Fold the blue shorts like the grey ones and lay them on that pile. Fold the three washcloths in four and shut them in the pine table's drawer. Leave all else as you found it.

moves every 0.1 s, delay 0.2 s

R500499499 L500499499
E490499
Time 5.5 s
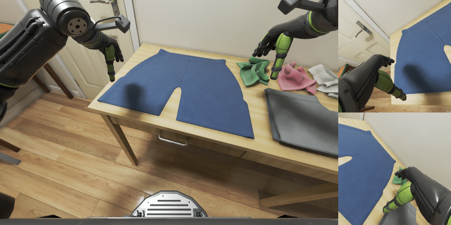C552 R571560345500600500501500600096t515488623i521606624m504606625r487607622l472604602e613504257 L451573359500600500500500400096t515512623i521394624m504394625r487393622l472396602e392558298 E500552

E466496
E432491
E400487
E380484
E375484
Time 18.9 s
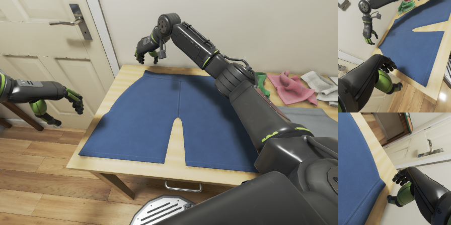C550 R474591406504591542400500509046t515517624i521577625m504577625r488578622l473580609e547566334 L424582315500600500430500429046t515484624i521423625m504422626r488422622l473420609e371567242 E480550

R500503499 L507507490500516500500
R500503499 L507507490500516500500
R500503499 L506508491500516500500
R500503499 L506509492500515500500
R500504500 L507509492500515500500
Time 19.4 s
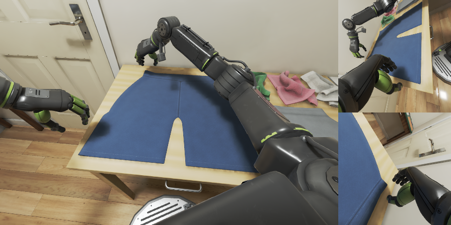C550 R474594406504591542400500509046t515517624i521577625m504577625r488578622l473580609e546567333 L427587310500600500410500456046t515484624i521423625m504422626r488422622l473420609e372570243 E480550

R500505500 L507509491500516500500
R500505499 L506511491499516500500
R500507499 L506514492499516500500
R499508499 L506516492500516500500
R500509499 L506517493500514500500
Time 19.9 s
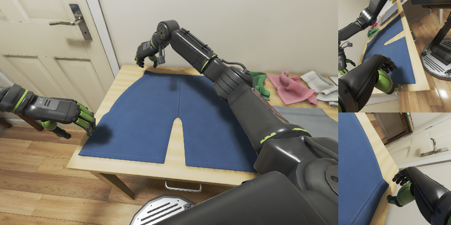C550 R473597406504591542400500509046t515517624i521577625m504577625r488578622l473580609e546568333 L430592306500600500402500481046t515484624i521423625m504422626r488422622l473420609e373573244 E480550

R500507499 L505516493500512500500
R500506500 L504513495500510500500
R500504499 L503508496500507500500
R501502499 L502503498500504500500
L501500499
